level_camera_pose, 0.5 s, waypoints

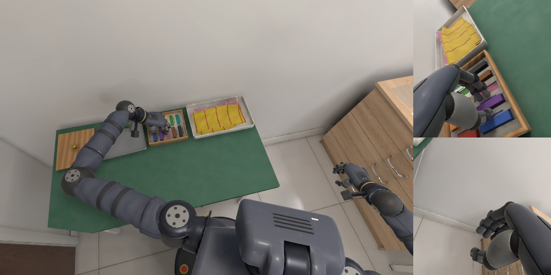R 552 813 268, 1 99 17, 5 -17 98, 25, tips 15 27 125, 21 67 125, 4 67 125, -12 67 121, -28 69 109. L -187 891 502, -1 100 0, -97 -1 -25, 18, tips 15 -30 125, 24 -63 125, 6 -63 126, -10 -42 58, -22 -41 52. Base. Camera 924, 3 88 47, 100 -3 0
R638703317501599517505483598025t500500500i500500500m500500500r500500500l500500500 L453723375499600500403499475018t500500500i500500500m500500500r500500500l500500500 B500500500

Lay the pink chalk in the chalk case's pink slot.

Rt500499499 L453716375499600500403499476017t500499500m500501500r500501508l501502507
